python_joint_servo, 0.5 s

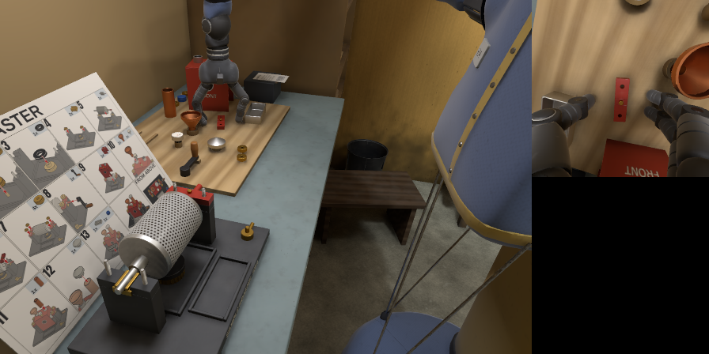R joints 111 46 -123 109 -70 8 134, 723 -318 836, -1 -1 -100, 96 27 -1, 83, tips 0 -53 177, 15 52 178, -15 52 179. Torso joints 606. Camera 420 673 1293, 13 -83 -55, -98 -18 3
arm.servo_j([1.942, 0.811, -2.144, 1.906, -1.218, 0.139, 2.346])
arm.gripper.move(0.083)
arm.move_thumb(0.000, -0.053, 0.177)
arm.move_index(0.015, 0.052, 0.178)
arm.move_middle(-0.015, 0.052, 0.179)
torso.move(0.606)

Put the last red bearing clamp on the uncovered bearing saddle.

arm.servo_j([1.962, 0.811, -2.147, 1.911, -1.225, 0.154, 2.349])
arm.gripper.move(0.088)
arm.move_thumb(0.000, -0.056, 0.177)
arm.move_index(0.015, 0.055, 0.178)
arm.move_middle(-0.015, 0.055, 0.178)
